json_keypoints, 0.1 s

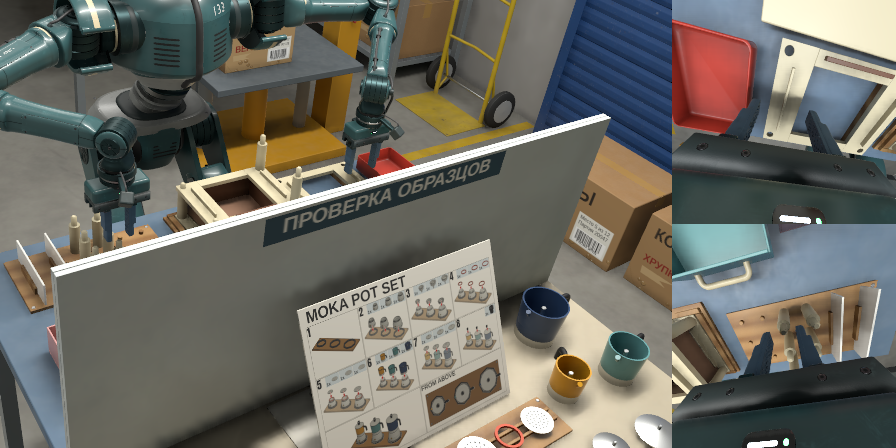R 406 -295 113, 0 0 -100, 1 -100 0, 33. L 334 364 61, 0 0 -100, 1 -100 0, 64. Base. Camera 1571 -776 1067, -61 54 -58, 58 80 14
{"right": {"points": [406.4, -295.0, 233.3, 406.1, -268.2, 113.4, 406.9, -321.1, 113.2]}, "left": {"points": [334.6, 364.0, 181.4, 334.8, 321.4, 61.5, 333.8, 405.7, 61.2]}, "base": [0.0, 0.0, 0.000]}

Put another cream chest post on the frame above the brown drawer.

{"right": {"points": [405.3, -293.3, 206.6, 405.1, -266.5, 86.6, 405.4, -319.5, 86.5]}, "base": [-0.1, 0.0, 0.000]}
